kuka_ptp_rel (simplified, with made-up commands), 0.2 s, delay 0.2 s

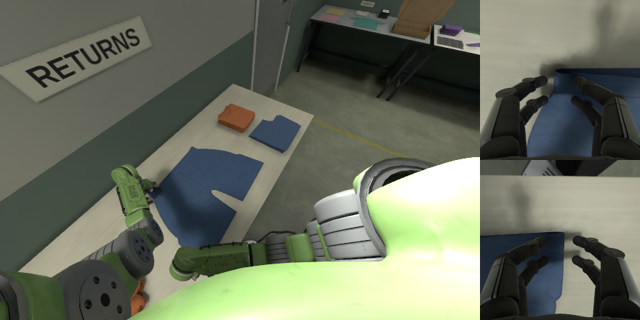R joints -81 -13 31 71 146 107 92, 140 153 26, 0 1 -100, -70 72 0, 40, tips 18 -28 147, 18 28 146, -18 28 146, -18 -28 146. L joints 21 28 -11 69 148 104 -99, 517 370 26, 1 0 -100, 70 -71 0, 40, tips 18 28 147, 18 -27 146, -18 -27 146, -18 27 146. Torso joints 846. Base. Head -15 58. Camera 100 -16 878, 52 -14 -85, -26 -97 0

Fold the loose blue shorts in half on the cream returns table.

R: PTP_REL {A1 0.13, A2 0.39, A3 -0.56, A4 -0.46, A5 0.43, A6 -0.88, A7 0.30}
R: GRIP(40.6)
L: PTP_REL {A1 -0.07, A2 0.15, A3 -0.10, A4 -0.36, A5 0.19, A6 -0.42, A7 0.26}
L: GRIP(39.3)
